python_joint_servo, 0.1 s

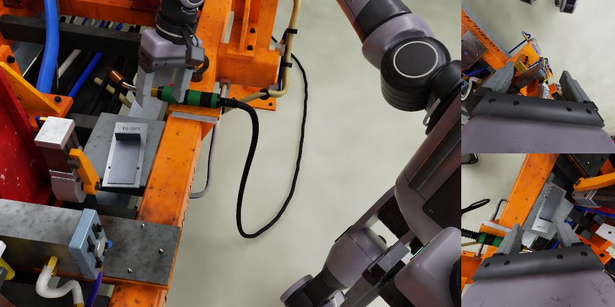R joints 56 114 -58 108 -75 69 -91, 316 -556 144, 30 3 -95, 95 -5 29, 68. L joints 114 -1 -75 68 -71 111 -104, 402 -30 318, 0 0 -100, 0 100 0, 94. Torso joints 291. Camera 574 -83 641, -44 -45 -78, -78 62 9
right.servo_j([0.979, 1.989, -1.018, 1.885, -1.301, 1.205, -1.587])
right.gripper.move(0.068)
left.servo_j([1.996, -0.026, -1.318, 1.182, -1.246, 1.936, -1.818])
left.gripper.move(0.094)
torso.move(0.291)

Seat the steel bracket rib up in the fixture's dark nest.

right.servo_j([0.912, 1.829, -0.991, 1.661, -1.293, 1.256, -1.435])
left.servo_j([1.995, -0.026, -1.318, 1.180, -1.246, 1.937, -1.819])
